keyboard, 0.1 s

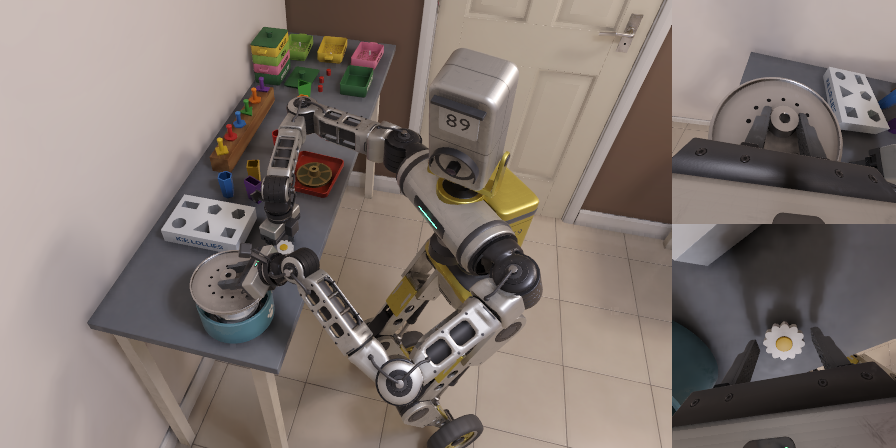R -142 1012 866, 0 100 0, 49 0 87, 72. L -241 899 682, -80 53 27, 32 0 95, 35. Base. Camera 1044, 0 73 68, 100 0 0

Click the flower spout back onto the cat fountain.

R> f1 L> x10
